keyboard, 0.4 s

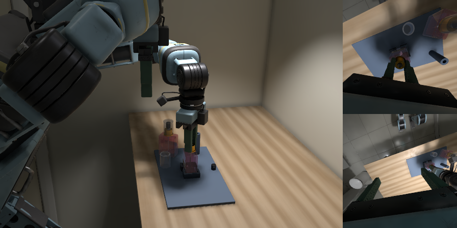R -50 223 729, 0 100 0, -5 0 100, 110. L 57 481 945, 0 100 0, 42 0 91, 24. Camera 1379, 0 38 93, 100 0 0

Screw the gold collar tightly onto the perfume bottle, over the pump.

L> e48 x10
